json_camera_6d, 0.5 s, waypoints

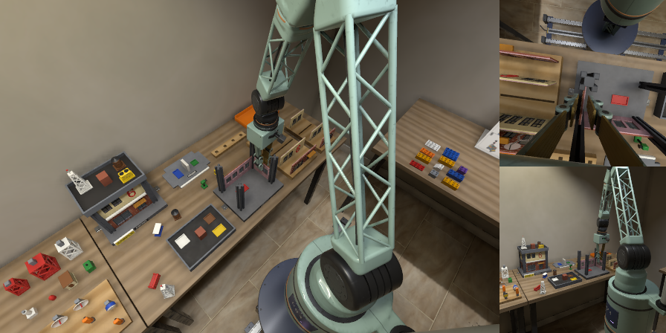R 56 -16 1069, -1 59 80, -71 56 -42, 24. Base. Camera 930, 1 -60 -80
{"arm": {"position": [0.056, -0.016, 1.069], "rotation": [0.703, 0.574, -0.419, -0.711, 0.564, -0.420], "gripper": 0.024}, "base": [0.000, 0.000, 0.000]}

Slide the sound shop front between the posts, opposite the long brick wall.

{"arm": {"position": [0.080, -0.095, 0.973], "rotation": [0.898, 0.357, -0.258, -0.440, 0.718, -0.539], "gripper": 0.030}, "base": [0.000, 0.000, 0.000]}
